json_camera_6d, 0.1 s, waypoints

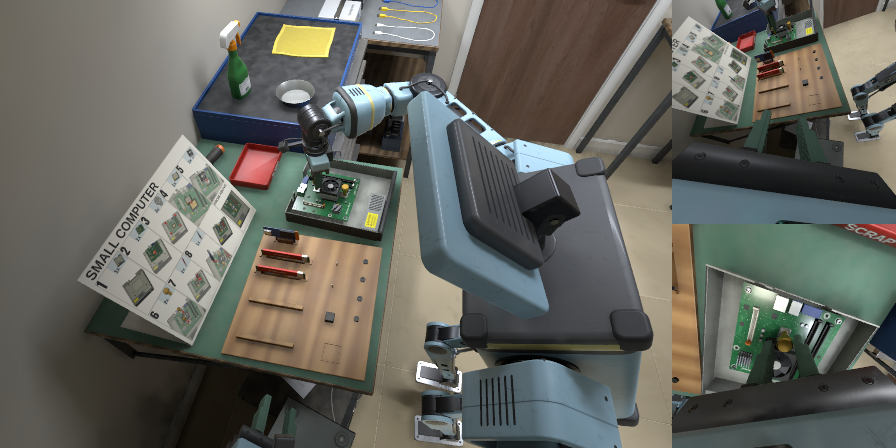R -56 -130 1122, -1 59 81, -29 -78 56, 27. L -93 296 605, 0 -32 95, 82 55 18, 36. Base. Camera 911, 0 -59 -81
{"right": {"position": [-0.056, -0.130, 1.122], "rotation": [-0.958, 0.224, -0.178, -0.285, -0.779, 0.558], "gripper": 0.027}, "left": {"position": [-0.093, 0.296, 0.605], "rotation": [0.575, -0.775, -0.262, 0.818, 0.546, 0.178], "gripper": 0.036}, "base": [0.000, 0.000, 0.000]}

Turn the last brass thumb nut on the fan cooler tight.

{"right": {"position": [-0.056, -0.130, 1.122], "rotation": [-0.546, 0.675, -0.496, -0.838, -0.451, 0.309], "gripper": 0.027}, "left": {"position": [-0.093, 0.297, 0.605], "rotation": [0.575, -0.775, -0.262, 0.818, 0.546, 0.178], "gripper": 0.036}, "base": [0.000, 0.000, -0.001]}
